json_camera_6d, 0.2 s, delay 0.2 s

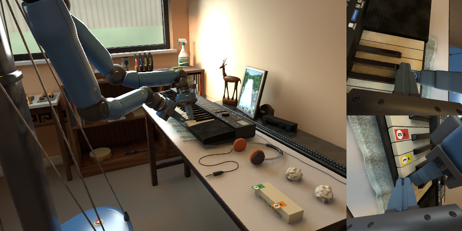R 41 18 1151, 75 49 45, 57 -82 -5, 4. L 88 11 1161, 24 94 -24, -94 17 -30, 0. Base. Camera 462, -5 -94 -33
{"right": {"position": [0.041, 0.018, 1.151], "rotation": [-0.342, -0.292, 0.893, 0.569, -0.821, -0.051], "gripper": 0.004}, "left": {"position": [0.088, 0.011, 1.161], "rotation": [0.241, -0.299, -0.923, -0.940, 0.165, -0.299], "gripper": 0.000}, "base": [0.000, 0.000, 0.000]}

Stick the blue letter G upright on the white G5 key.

{"right": {"position": [0.025, 0.016, 1.144], "rotation": [-0.341, -0.293, 0.893, 0.569, -0.821, -0.052], "gripper": 0.040}, "left": {"position": [0.088, 0.017, 1.163], "rotation": [0.243, -0.298, -0.923, -0.940, 0.164, -0.300], "gripper": 0.000}, "base": [0.000, 0.000, 0.000]}
